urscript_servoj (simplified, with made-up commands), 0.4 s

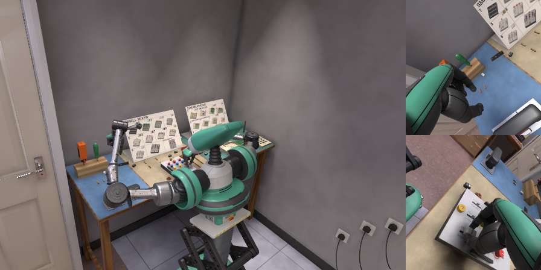R joints 102 65 -89 116 117 -62 -48, 431 -131 57, 3 1 -100, -3 100 1, 3, tips 15 33 124, 16 57 126, 6 45 63, -10 43 56, -22 42 51. L joints 122 76 -70 107 93 -93 22, 472 330 292, 0 0 -100, -99 17 0, 15, tips 15 -26 124, 15 -68 125, 6 -44 74, -9 -40 66, -21 -39 60. Torso joints 191. Base. Camera -739 862 1065, 65 -61 -45, -65 -76 8
right: servoj([1.7747, 1.1358, -1.5608, 2.0234, 2.0347, -1.0893, -0.8303])
right: rq_move(247)
right: set_thumb([0.015, 0.033, 0.124])
right: set_index([0.016, 0.057, 0.126])
right: set_middle([0.006, 0.045, 0.063])
right: set_ring([-0.010, 0.043, 0.056])
right: set_little([-0.022, 0.042, 0.051])
left: servoj([2.1242, 1.3348, -1.2212, 1.8673, 1.6206, -1.6170, 0.3877])
left: rq_move(216)
left: set_thumb([0.015, -0.026, 0.124])
left: set_index([0.015, -0.068, 0.125])
left: set_middle([0.006, -0.044, 0.074])
left: set_ring([-0.009, -0.040, 0.066])
left: set_little([-0.021, -0.039, 0.060])
set_torso([0.191])
set_base([0.000, 0.000, 0.0000])

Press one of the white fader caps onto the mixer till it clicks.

right: servoj([1.7636, 1.1356, -1.5649, 2.0238, 2.0263, -1.0795, -0.8356])
right: rq_move(255)
right: set_thumb([0.016, 0.043, 0.122])
right: set_index([0.018, 0.048, 0.123])
left: rq_move(217)
left: set_thumb([0.015, -0.025, 0.124])
set_base([0.000, 0.000, -0.0001])
